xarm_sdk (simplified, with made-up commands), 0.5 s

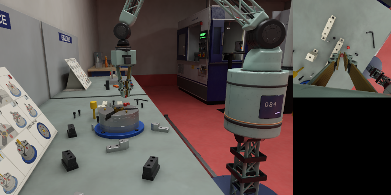R -148 -708 82, -1 1 -100, -35 94 1, 15. Camera 977 -755 307, -96 15 -22, 15 99 -1
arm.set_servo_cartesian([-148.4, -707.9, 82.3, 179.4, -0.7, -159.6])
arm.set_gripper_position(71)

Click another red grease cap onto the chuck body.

arm.set_servo_cartesian([-28.7, -742.5, 109.9, 179.7, 0.2, -157.2])
arm.set_gripper_position(38)
